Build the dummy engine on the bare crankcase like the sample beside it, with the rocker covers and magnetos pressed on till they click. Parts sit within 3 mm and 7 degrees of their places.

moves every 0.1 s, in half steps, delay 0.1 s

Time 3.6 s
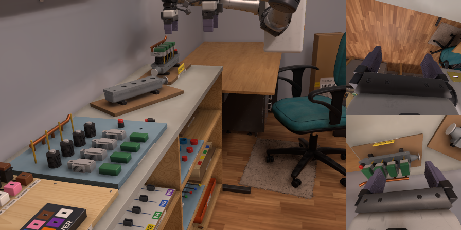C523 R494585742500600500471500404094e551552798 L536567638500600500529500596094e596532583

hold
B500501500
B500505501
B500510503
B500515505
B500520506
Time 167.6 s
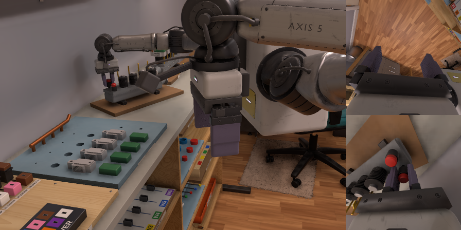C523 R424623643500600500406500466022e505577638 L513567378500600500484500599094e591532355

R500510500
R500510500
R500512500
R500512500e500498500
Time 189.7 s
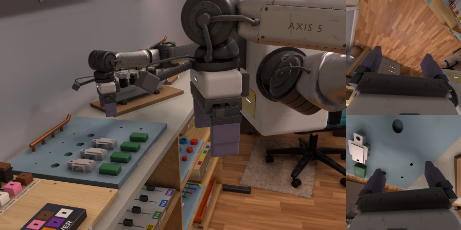C523 R436624562500600501462499592094e488590624 L513567378500600500484500599094e591532355

R498510455498464500500
R499510458500464500500
R499512458500464500500
R497512457500464500500
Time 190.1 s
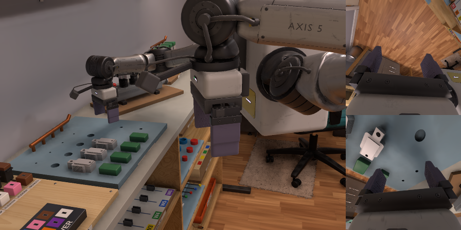C523 R436626552500600500438500578094e483593618 L513567378500600500484500599094e591532355

R497512457500464500500
R500510456500462500500
R500510456500462500500
R497510459500466500500
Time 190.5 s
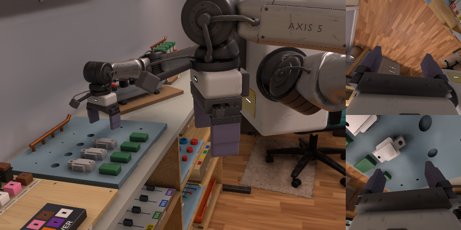C523 R436629543500600501418500557094e478595612 L513567378500600500484500599094e591532355

R497510461500468500500
R498508466500472500500
R500508472500476500500
R500506480500482500500
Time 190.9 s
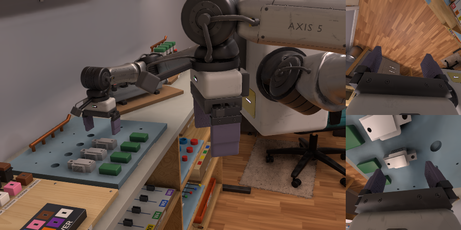C523 R435631534500600501407500537094e474597606 L513567378500600500484500599094e591532355

R500504488500488500500
R499502494
hold
hold
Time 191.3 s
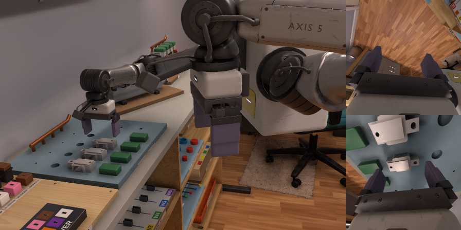C523 R435631532500600501405500530094e472597603 L513567378500600500484500599094e591532355

R500500500
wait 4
R502512500498498500500
R502526500
R502540500
R500546498
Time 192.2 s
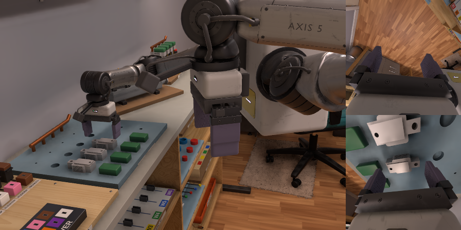C523 R435634532500600500404500529094e473598604 L513567378500600500484500599094e591532355

R500538500
R500526500
hold
R500504500
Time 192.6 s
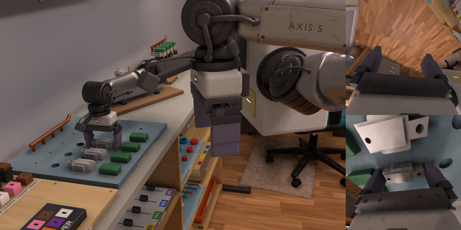C523 R435642532500600500404500529094e474602603 L513567378500600500484500599094e591532355

R500500500500500500460
R500500500500500500460
R500500500500500500460
hold
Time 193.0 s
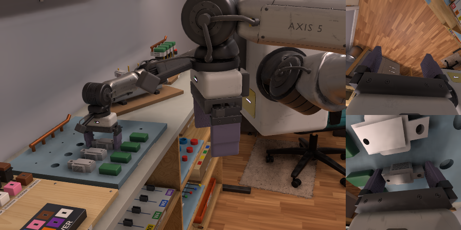C523 R435643532500600500404500529093e475602603 L513567378500600500484500599094e591532355

R500500500500500500460
R500500500500500500460
R500498500500502500490
R500490500500504500490
